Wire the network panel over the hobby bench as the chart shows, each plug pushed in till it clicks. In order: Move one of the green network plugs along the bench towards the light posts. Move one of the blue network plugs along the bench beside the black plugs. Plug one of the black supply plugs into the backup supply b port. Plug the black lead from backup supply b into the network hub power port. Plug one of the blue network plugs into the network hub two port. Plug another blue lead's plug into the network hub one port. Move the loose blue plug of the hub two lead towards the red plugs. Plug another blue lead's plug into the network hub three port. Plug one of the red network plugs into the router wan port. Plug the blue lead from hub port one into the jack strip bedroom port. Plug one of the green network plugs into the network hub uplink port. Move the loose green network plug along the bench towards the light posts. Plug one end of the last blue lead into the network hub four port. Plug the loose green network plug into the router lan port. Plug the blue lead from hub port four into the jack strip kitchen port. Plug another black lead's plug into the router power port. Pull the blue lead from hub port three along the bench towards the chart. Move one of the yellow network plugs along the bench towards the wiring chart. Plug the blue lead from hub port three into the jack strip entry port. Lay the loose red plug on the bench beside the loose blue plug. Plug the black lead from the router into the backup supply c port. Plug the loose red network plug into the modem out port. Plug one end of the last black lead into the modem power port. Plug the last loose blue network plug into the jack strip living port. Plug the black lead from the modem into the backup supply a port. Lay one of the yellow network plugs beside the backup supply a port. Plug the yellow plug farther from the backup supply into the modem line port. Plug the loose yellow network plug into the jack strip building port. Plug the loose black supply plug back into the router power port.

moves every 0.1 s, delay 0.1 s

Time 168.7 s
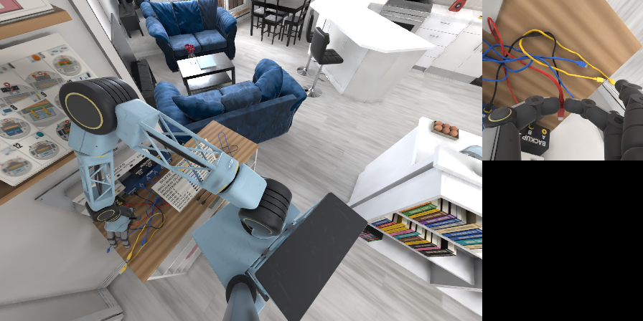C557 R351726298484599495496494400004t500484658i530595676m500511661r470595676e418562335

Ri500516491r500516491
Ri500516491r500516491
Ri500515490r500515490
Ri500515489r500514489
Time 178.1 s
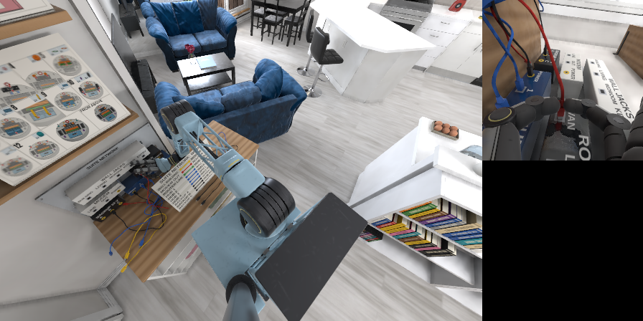C557 R345729374418507443499401489004t500484658i530626655m500512661r470626655e435617385

R492498506
R491498506
R499500500500500500500
R499499500
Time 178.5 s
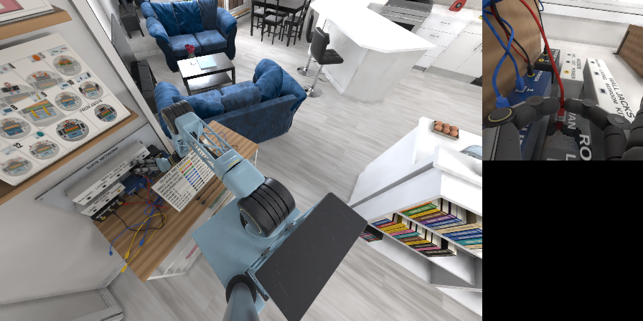C557 R345729374417507444499401489004t500484658i530626655m500512661r470626655e435617385

hold
hold
hold
hold
R497498502501500501500
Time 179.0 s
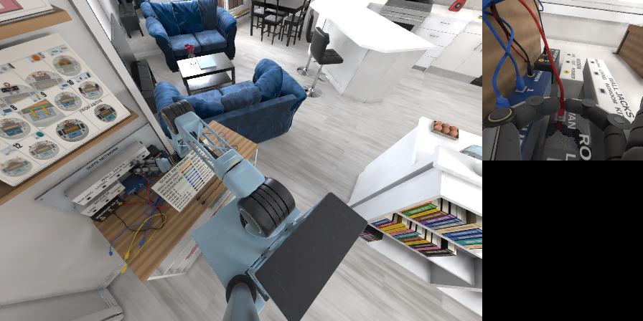C557 R345729374418507444499401489004t500484658i530626655m500512661r470626655e435617385

R496498503
R495498504
R493498504
R492498505
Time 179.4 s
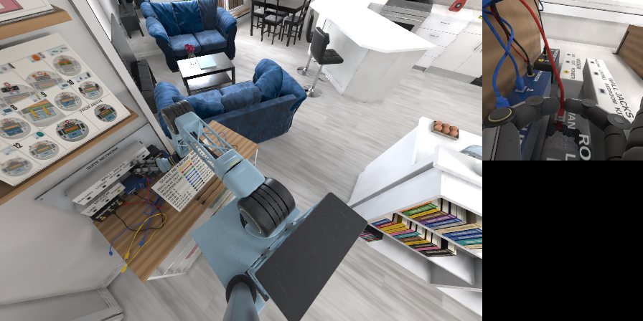C557 R345729374418507444499401489005t500484658i530626655m500512660r470626655e435617385

R491498506
R490498506
R489498506
hold
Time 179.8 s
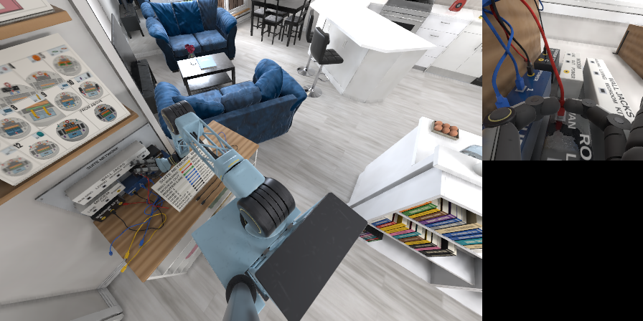C557 R344729374418507444500401489005t500484657i530626655m500512660r470626655e434618385

hold
R490497506
hold
hold
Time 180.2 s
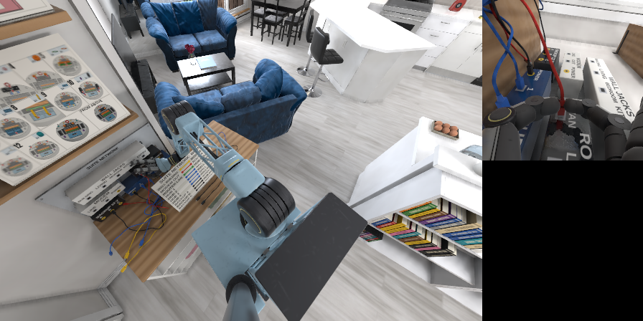C557 R344729375417506444499401489005t500484657i530626655m500512660r470626655e435618385

R489498506
R487498507
R486497508
R488498506
